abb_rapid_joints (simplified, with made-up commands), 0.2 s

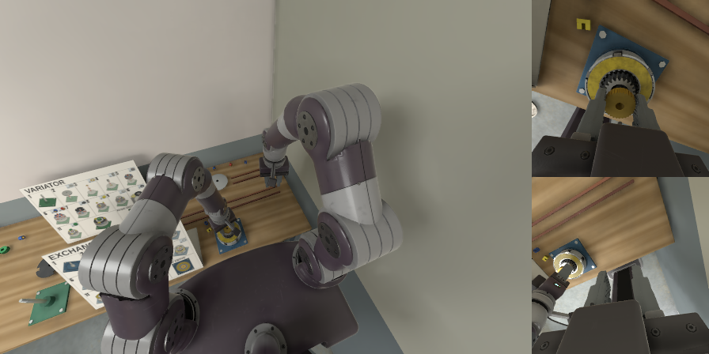R joints -1 -2 36 109 1 37 15, 365 -181 1164, 0 1 -100, -25 -97 -1, 31. L joints -29 33 47 93 1 6 44, 338 37 949, 1 -1 -100, 27 -96 1, 38. Torso joints 890. Base. Camera 10 -25 1755, 54 -19 -82, -34 -94 0
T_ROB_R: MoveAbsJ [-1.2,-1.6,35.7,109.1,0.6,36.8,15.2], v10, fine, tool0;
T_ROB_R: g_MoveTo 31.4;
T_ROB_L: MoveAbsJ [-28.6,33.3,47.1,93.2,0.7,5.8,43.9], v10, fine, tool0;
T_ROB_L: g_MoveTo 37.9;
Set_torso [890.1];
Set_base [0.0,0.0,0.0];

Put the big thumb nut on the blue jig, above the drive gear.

T_ROB_L: MoveAbsJ [-28.6,34.3,46.9,92.4,1.3,6.4,43.3], v30, fine, tool0;
T_ROB_L: g_MoveTo 25.1;
Set_base [0.0,0.3,0.0];
